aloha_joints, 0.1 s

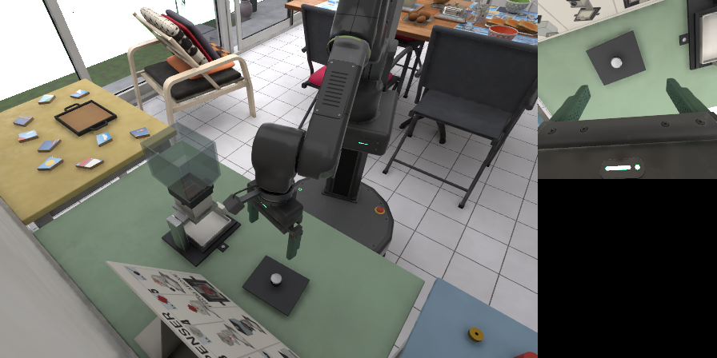R joints 0 51 70 -2 56 30, 657 -70 176, 4 -3 -100, -48 -88 1, 110. Torso joints 456. Camera 1022 73 724, -66 -27 -70, -36 93 -1
[-0.005, 0.888, 1.228, -0.042, 0.981, 0.523, 1.00, 0.456]

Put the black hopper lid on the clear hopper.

[-0.016, 0.992, 1.167, -0.009, 0.967, 0.309, 1.00, 0.456]
